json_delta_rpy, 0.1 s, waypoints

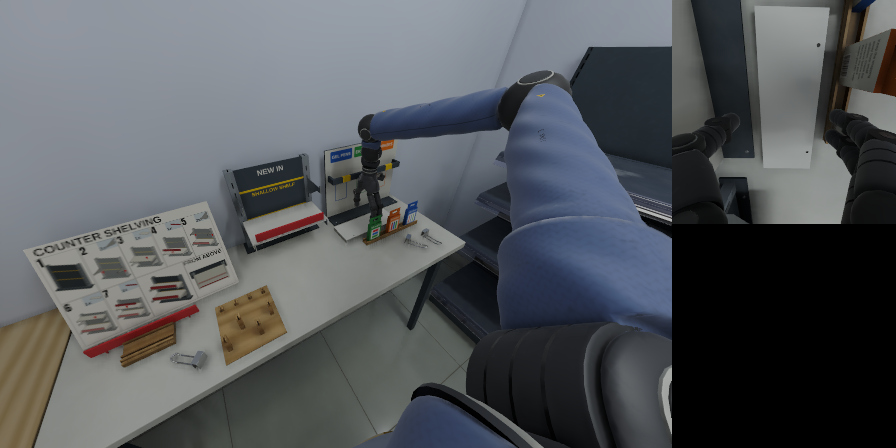R 800 -565 88, 0 1 -100, -100 0 1, 118, tips 0 -71 177, 15 70 178, -15 69 178. Base. Camera 132 -50 656, 69 -38 -61, -48 -88 0

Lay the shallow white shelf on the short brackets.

{"arm": {"position": {"x": 0.4, "y": -3.7, "z": -29.7}, "rotation": {"roll": -0.2, "pitch": -0.3, "yaw": 2.2}, "grip": 0.78, "thumb": {"thumb_x": 0.0, "thumb_y": -0.2, "thumb_z": -0.1}, "index": {"index_x": 0.0, "index_y": 0.4, "index_z": -0.1}, "middle": {"middle_x": 0.0, "middle_y": 0.4, "middle_z": -0.1}}, "base": {"forward": 0.1, "left": 0.0, "turn_left": 0.0}}
